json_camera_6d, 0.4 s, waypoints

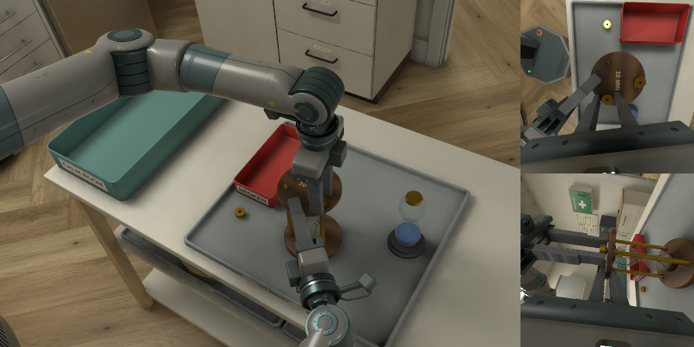R 67 66 1033, -18 -74 65, 11 64 76, 10. L 115 48 1013, 12 64 76, 41 -73 55, 35. Base. Camera 1015, -11 -64 -76
{"right": {"position": [0.067, 0.066, 1.033], "rotation": [0.977, -0.210, 0.036, 0.110, 0.644, 0.757], "gripper": 0.010}, "left": {"position": [0.115, 0.048, 1.013], "rotation": [-0.904, -0.248, 0.347, 0.411, -0.727, 0.551], "gripper": 0.035}, "base": [0.000, 0.000, 0.000]}

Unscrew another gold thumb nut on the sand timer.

{"right": {"position": [0.067, 0.067, 1.034], "rotation": [0.978, -0.208, 0.035, 0.110, 0.645, 0.756], "gripper": 0.000}, "left": {"position": [0.115, 0.047, 1.013], "rotation": [-0.056, -0.756, 0.653, 0.992, -0.115, -0.048], "gripper": 0.035}, "base": [0.000, 0.000, 0.000]}
